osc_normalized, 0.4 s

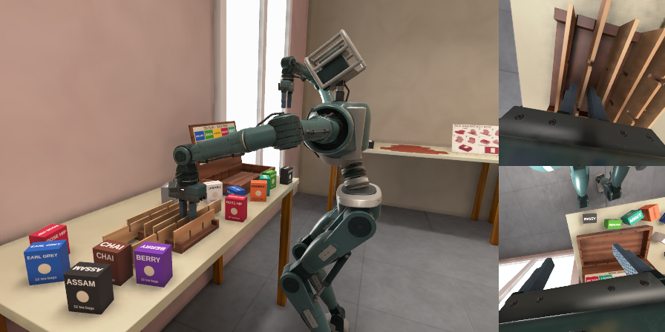R 298 -187 400, 0 0 -100, 0 100 0, 110. L 416 558 46, 1 0 -100, 100 -10 1, 22. Base. Camera -45 1246 405, 34 -91 -22, -93 -36 2

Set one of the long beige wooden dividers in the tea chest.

[0.000, 0.000, 0.000, 0.000, 0.000, 0.000, -1.00, 0.000, -0.001, 0.000, 0.000, 0.000, 0.000, 1.00, 0.000, 0.000, 0.000]
